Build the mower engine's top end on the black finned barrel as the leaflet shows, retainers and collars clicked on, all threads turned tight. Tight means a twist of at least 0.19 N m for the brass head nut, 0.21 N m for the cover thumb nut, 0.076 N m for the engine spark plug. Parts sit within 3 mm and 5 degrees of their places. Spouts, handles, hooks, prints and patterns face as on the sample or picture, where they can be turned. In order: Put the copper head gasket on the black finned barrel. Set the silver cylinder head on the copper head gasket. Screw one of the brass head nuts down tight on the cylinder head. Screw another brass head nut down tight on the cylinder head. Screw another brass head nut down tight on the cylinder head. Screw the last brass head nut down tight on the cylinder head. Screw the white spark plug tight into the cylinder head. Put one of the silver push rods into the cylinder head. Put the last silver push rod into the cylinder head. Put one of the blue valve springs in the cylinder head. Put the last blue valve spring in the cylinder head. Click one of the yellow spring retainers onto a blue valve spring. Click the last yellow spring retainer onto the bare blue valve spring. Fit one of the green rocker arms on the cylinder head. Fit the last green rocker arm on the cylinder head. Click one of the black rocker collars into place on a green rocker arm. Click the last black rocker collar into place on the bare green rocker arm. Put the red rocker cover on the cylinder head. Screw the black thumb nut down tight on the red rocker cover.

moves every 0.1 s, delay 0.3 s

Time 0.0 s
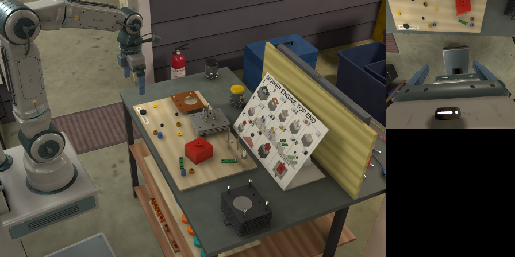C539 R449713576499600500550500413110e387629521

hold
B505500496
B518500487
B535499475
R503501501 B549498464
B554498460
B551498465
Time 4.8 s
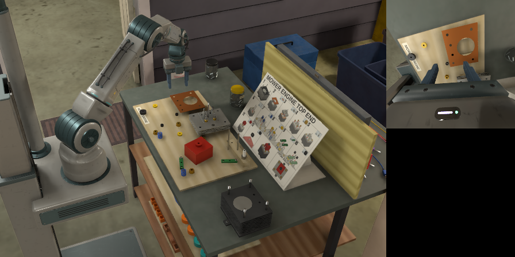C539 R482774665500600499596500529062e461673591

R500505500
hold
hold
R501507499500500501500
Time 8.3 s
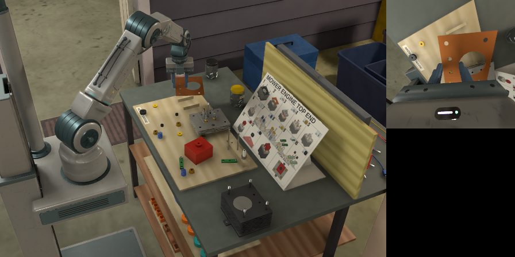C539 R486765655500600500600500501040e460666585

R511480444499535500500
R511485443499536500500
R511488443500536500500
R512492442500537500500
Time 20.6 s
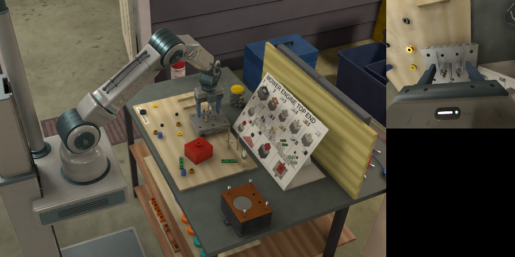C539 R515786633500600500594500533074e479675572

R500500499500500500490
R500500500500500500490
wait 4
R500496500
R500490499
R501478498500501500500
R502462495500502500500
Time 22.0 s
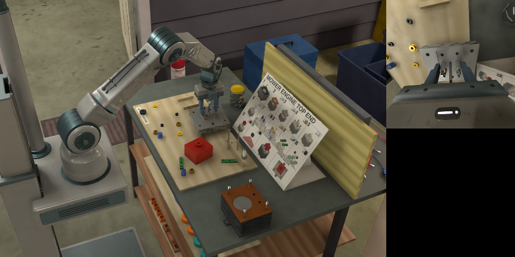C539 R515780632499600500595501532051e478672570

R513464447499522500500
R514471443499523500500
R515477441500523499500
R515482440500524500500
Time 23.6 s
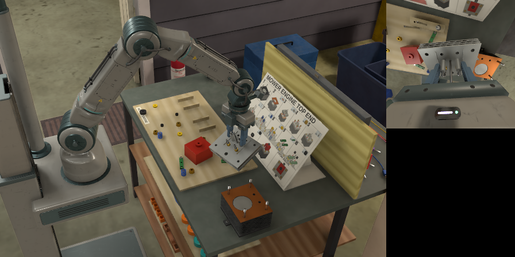C539 R537752548500600501562501422051e465646531

R512510448
R511509458
R507506473
R502503486499500500500
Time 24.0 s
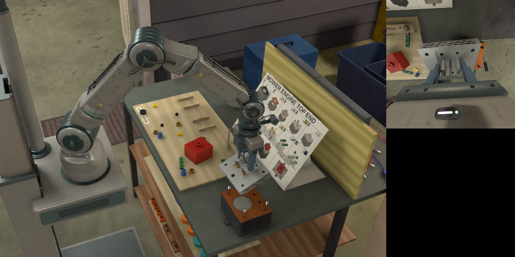C539 R544757523499600500542501409051e470650522

R498500495
hold
R497497499500500501500
hold
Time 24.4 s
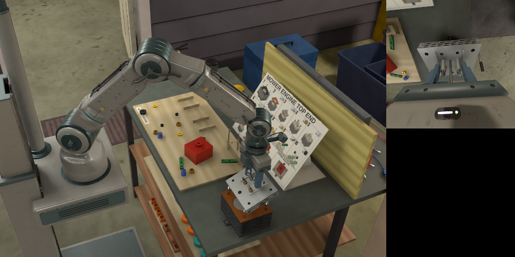C539 R548761511501600501540500408051e474654516

R496497500
hold
hold
hold
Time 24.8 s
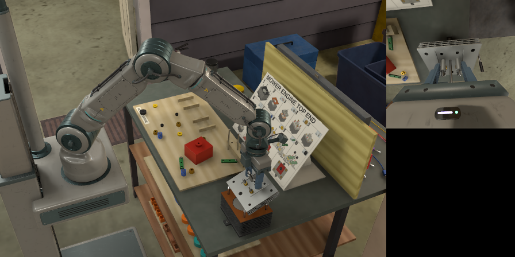C539 R548761510501600501540500409051e474654516

hold
R497495501
R498492501499500503500
R499488501498500506500
R500485502496500508500
R501487502495500510500
R500491502494500512500
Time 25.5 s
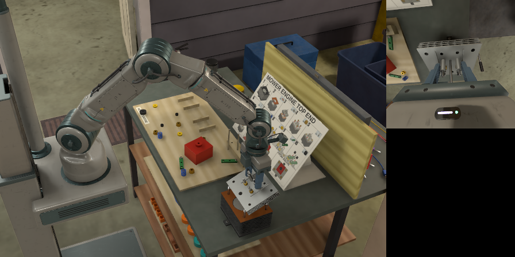C539 R548761510500600500540500408051e474654516

R498497500494499514500
R498499500494499513500
R497501500494500513500
R497503499495500512500
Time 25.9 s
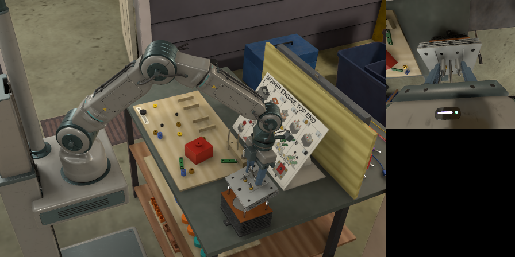C539 R548758511485599494540500408051e479658519

R497504499496500509500
R498503499
R498499500499500502500
hold
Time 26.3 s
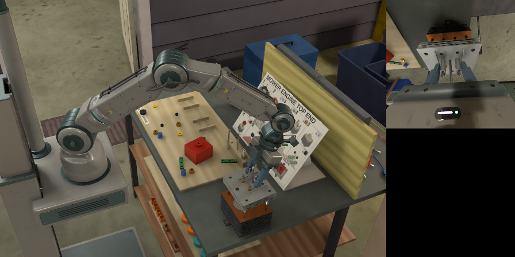C539 R547759510468594486540501409051e486667523

hold
hold
hold
R499495500
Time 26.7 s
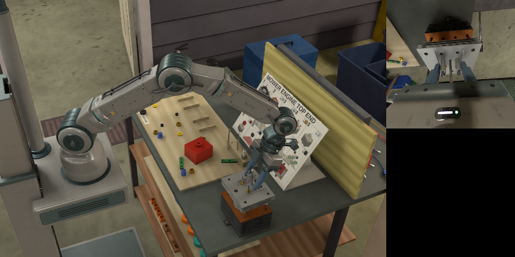C539 R546761510464592485541501409051e488669523

R498495500
hold
hold
R500495500499500501500
hold
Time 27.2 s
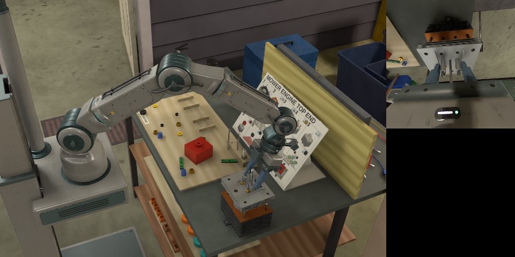C539 R546761510464592485541501409051e488669523

hold
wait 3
R500498501499500503500
R500501501499500504500
R500503501
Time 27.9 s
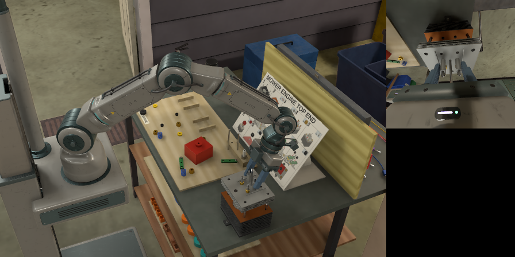C539 R546761510464592484541500409051e488669523

R500502500
R499501500
R499503500499501501500
R499504500
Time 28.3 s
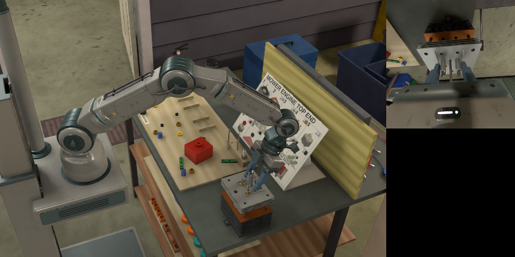C539 R546763510461591484541501409051e490671523

hold
hold
R499497500
R499492500
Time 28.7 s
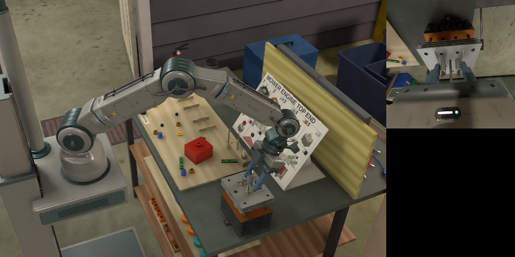C539 R546763510461590483540501409051e490672524

R499491500
R499491500
hold
hold
hold
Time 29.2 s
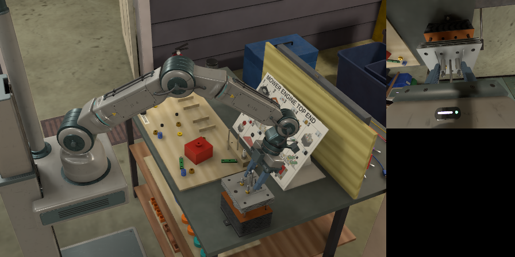C539 R546762510461591484540501408051e490671524

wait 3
R499496500
R499498500
R499500500
R500501500
hold
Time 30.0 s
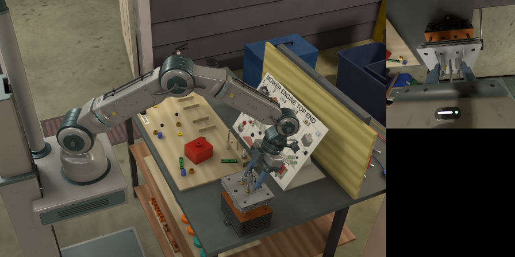C539 R546762510461591484540501408051e489671524

hold
R499496500
hold
hold
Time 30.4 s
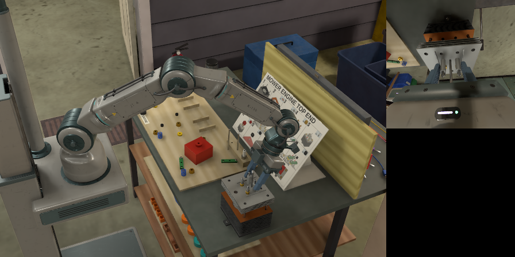C539 R546764510461591484540501408051e490672524

R499505500
R498514501
R498520501
R499519501
R499510500500500501500
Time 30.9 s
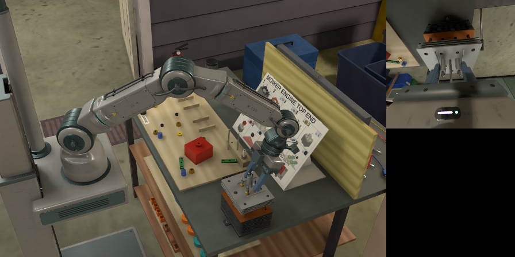C539 R546765510461591484540501408051e491673524

hold
hold
hold
R497502500500500499512
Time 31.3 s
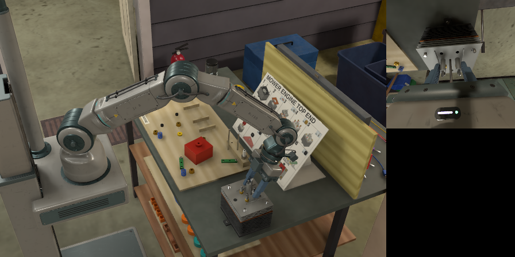C539 R546772510461590483540501409051e493676524

hold
hold
hold
hold
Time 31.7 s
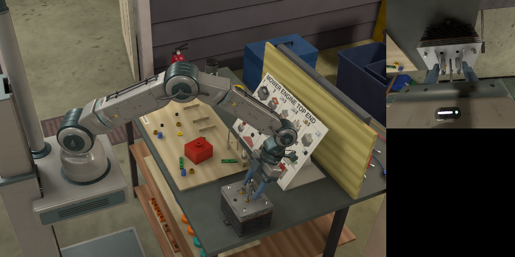C539 R546773510461591483541500409063e493676524

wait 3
R501500500
R502500500
hold
hold
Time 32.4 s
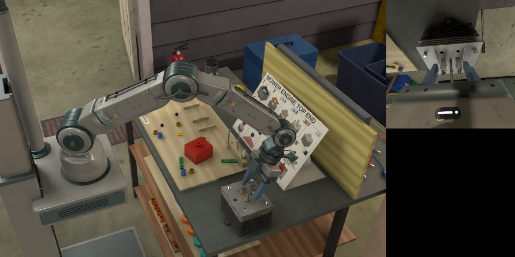C539 R546773510462591483540500409063e492676524

hold
R500497500
R500491500
R500479500
R499466502
